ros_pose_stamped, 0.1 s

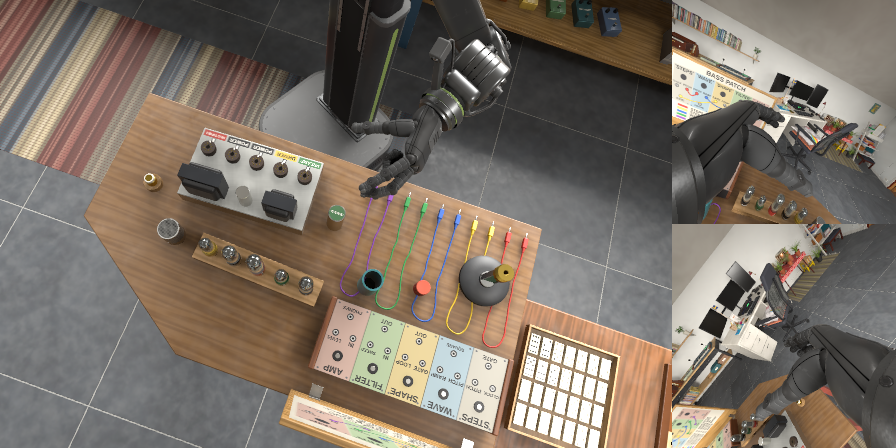R 562 -188 1291, 15 96 -24, 91 -23 -35, 81, tips 13 -10 103, 18 89 104, 3 90 105, -11 90 102, -24 88 86. L 374 430 1252, 79 -52 -33, -58 -80 -12, 81, tips 13 11 103, 20 -89 104, 5 -89 105, -8 -33 55, -18 -33 50. Base. Camera 600 570 1821, -23 -16 -96, -75 66 7
right_pose: {position: {x: 0.5622, y: -0.1884, z: 1.2908}, orientation: {x: -0.685, y: -0.392, z: -0.386, w: 0.479}}
right_gripper: {position: 0.0806}
right_thumb: {thumb_x: 0.0125, thumb_y: -0.0104, thumb_z: 0.1033}
right_index: {index_x: 0.0178, index_y: 0.0890, index_z: 0.1043}
right_middle: {middle_x: 0.0033, middle_y: 0.0896, middle_z: 0.1053}
right_ring: {ring_x: -0.0106, ring_y: 0.0899, ring_z: 0.1022}
right_little: {little_x: -0.0236, little_y: 0.0879, little_z: 0.0858}
left_pose: {position: {x: 0.3742, y: 0.4300, z: 1.2525}, orientation: {x: 0.764, y: -0.285, z: 0.564, w: 0.131}}
left_gripper: {position: 0.0806}
left_thumb: {thumb_x: 0.0127, thumb_y: 0.0106, thumb_z: 0.1032}
left_index: {index_x: 0.0199, index_y: -0.0889, index_z: 0.1043}
left_middle: {middle_x: 0.0053, middle_y: -0.0895, middle_z: 0.1053}
left_ring: {ring_x: -0.0085, ring_y: -0.0333, ring_z: 0.0553}
left_little: {little_x: -0.0177, little_y: -0.0327, little_z: 0.0502}
base: {forward: 0.0000, left: 0.0000, turn_left: 0.000}

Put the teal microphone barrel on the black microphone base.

right_pose: {position: {x: 0.5628, y: -0.1882, z: 1.2907}, orientation: {x: -0.684, y: -0.392, z: -0.386, w: 0.478}}
left_pose: {position: {x: 0.3950, y: 0.4544, z: 1.1935}, orientation: {x: 0.813, y: -0.393, z: 0.429, w: 0.013}}
left_thumb: {thumb_x: 0.0126, thumb_y: 0.0103, thumb_z: 0.1033}
left_middle: {middle_x: 0.0048, middle_y: -0.0895, middle_z: 0.1053}
left_ring: {ring_x: -0.0085, ring_y: -0.0335, ring_z: 0.0551}
left_little: {little_x: -0.0174, little_y: -0.0326, little_z: 0.0502}
base: {forward: -0.0001, left: 0.0000, turn_left: 0.000}
